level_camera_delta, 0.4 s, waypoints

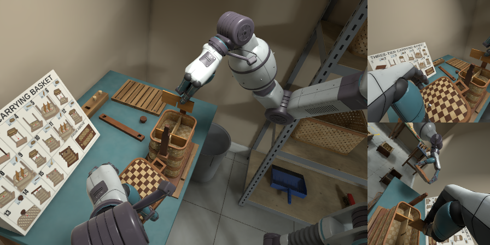R 76 493 617, -32 95 5, -55 -15 -82, 0, tips 21 45 153, 26 63 155, 9 56 79. L -48 541 308, 31 87 39, 75 3 -66, 119, tips 23 21 149, 30 -123 154, 7 -117 155. Base. Camera 795, 10 69 71, 99 -15 0

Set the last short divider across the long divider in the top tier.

R512549493499488498500t502511497i501495498m500499501 L500500500500500500487t499496501i500500500m500510500 B500500500
